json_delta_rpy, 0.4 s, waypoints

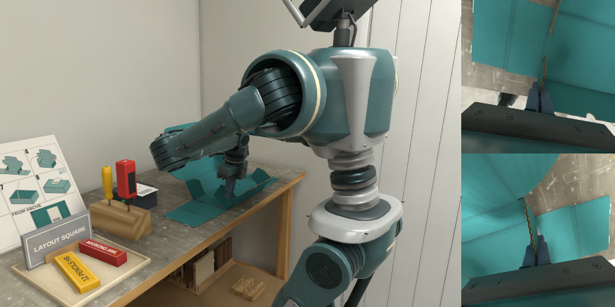R 536 -190 47, -1 -6 -100, 4 -100 6, 2. L 382 20 61, 16 3 -99, 14 -99 -1, 2. Base. Camera -367 804 507, 66 -70 -27, -73 -69 0

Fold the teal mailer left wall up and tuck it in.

{"right": {"position": {"x": -3.5, "y": 2.7, "z": -3.3}, "rotation": {"roll": -0.4, "pitch": -4.7, "yaw": -2.0}, "grip": 0.00}, "left": {"position": {"x": 20.2, "y": 2.8, "z": -1.5}, "rotation": {"roll": -1.9, "pitch": 18.1, "yaw": 0.5}, "grip": 0.01}, "base": {"forward": 0.1, "left": 0.0, "turn_left": 0.0}}
